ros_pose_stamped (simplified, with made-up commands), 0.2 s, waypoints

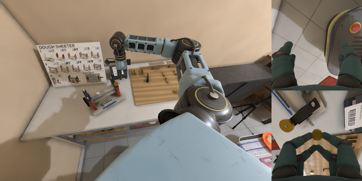R 480 -305 944, -1 0 -100, 75 -66 -1, 18, tips 18 -16 130, 19 19 131, -19 4 131, -19 -6 131. L 93 290 374, 0 0 -100, 0 -100 0, 112, tips 19 66 131, 19 -66 131, -19 -66 131, -19 66 131. Base. Head -44 52. Camera 106 -54 1355, 44 -43 -78, -70 -72 0
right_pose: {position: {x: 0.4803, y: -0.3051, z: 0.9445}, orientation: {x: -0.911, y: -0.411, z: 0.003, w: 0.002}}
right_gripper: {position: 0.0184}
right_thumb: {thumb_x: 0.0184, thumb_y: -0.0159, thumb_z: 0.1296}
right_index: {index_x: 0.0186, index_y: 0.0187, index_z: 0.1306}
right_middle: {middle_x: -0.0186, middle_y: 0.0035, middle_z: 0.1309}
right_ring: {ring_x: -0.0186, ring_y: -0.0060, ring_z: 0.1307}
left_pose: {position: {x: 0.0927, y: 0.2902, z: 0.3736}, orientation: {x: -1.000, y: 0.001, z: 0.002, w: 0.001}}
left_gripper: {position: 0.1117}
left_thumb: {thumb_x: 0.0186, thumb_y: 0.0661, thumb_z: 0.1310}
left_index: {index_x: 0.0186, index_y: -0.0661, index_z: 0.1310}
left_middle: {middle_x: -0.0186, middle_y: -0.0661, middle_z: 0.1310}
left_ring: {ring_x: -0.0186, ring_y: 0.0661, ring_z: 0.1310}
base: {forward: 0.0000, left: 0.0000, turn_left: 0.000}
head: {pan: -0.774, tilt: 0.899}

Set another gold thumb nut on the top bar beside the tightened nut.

right_pose: {position: {x: 0.5115, y: -0.2769, z: 0.9671}, orientation: {x: -0.827, y: -0.563, z: -0.002, w: 0.000}}
right_gripper: {position: 0.0038}
right_thumb: {thumb_x: 0.0184, thumb_y: 0.0045, thumb_z: 0.1200}
right_index: {index_x: 0.0186, index_y: -0.0151, index_z: 0.1116}
right_middle: {middle_x: -0.0186, middle_y: -0.0293, middle_z: 0.1055}
right_ring: {ring_x: -0.0186, ring_y: 0.0270, ring_z: 0.1064}
left_pose: {position: {x: 0.0924, y: 0.2902, z: 0.3737}, orientation: {x: -1.000, y: 0.001, z: 0.001, w: 0.001}}
base: {forward: 0.0000, left: -0.0001, turn_left: 0.000}
